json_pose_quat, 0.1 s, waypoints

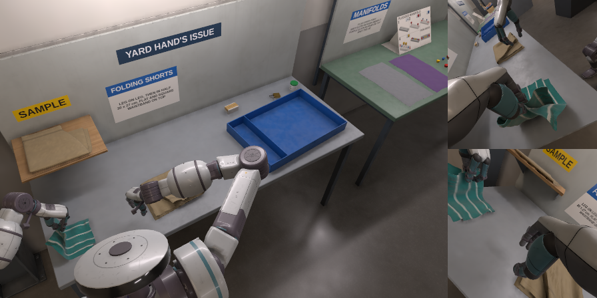R 613 -152 943, 1 0 -100, 97 25 1, 49, tips 21 23 153, 30 93 155, 6 93 155. L 706 189 939, 0 14 -99, 1 99 14, 0, tips 19 -49 153, 31 -64 155, 3 -60 154. Base. Camera -345 8 2328, 57 -38 -73, -53 -85 2
{"right": {"position": [0.613, -0.152, 0.943], "rotation": [0.003, 0.611, 0.792, 0.003], "gripper": 0.049, "thumb": [0.021, 0.023, 0.153], "index": [0.030, 0.093, 0.155], "middle": [0.006, 0.093, 0.155]}, "left": {"position": [0.706, 0.189, 0.939], "rotation": [0.000, 0.003, 0.998, 0.070], "gripper": 0.000, "thumb": [0.019, -0.049, 0.153], "index": [0.031, -0.064, 0.155], "middle": [0.003, -0.060, 0.154]}, "base": [0.000, 0.000, 0.000]}

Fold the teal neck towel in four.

{"right": {"position": [0.613, -0.151, 0.943], "rotation": [0.003, 0.614, 0.789, 0.003], "thumb": [0.022, 0.023, 0.153], "index": [0.030, 0.092, 0.155]}, "left": {"position": [0.705, 0.162, 0.931], "rotation": [0.003, 0.003, 0.989, 0.145], "thumb": [0.025, -0.083, 0.138], "index": [0.028, -0.040, 0.144], "middle": [0.006, -0.050, 0.149]}}
